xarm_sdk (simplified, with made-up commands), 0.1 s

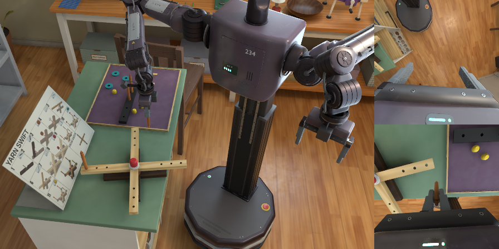R 250 -340 979, 0 0 -100, -86 -50 0, 12. L 330 359 1291, 0 0 -100, 0 100 0, 110. Base. Camera 1098 418 2084, -58 -38 -72, -56 83 1
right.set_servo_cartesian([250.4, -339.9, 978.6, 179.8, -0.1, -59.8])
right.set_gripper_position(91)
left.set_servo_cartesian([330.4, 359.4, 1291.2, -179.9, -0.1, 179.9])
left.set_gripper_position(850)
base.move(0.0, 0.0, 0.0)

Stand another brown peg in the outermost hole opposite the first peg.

right.set_servo_cartesian([268.4, -289.8, 981.8, 180.0, 0.2, -67.1])
right.set_gripper_position(0)
left.set_servo_cartesian([330.8, 359.7, 1291.0, -179.8, -0.1, 179.9])
base.move(0.1, 0.1, 0.0)
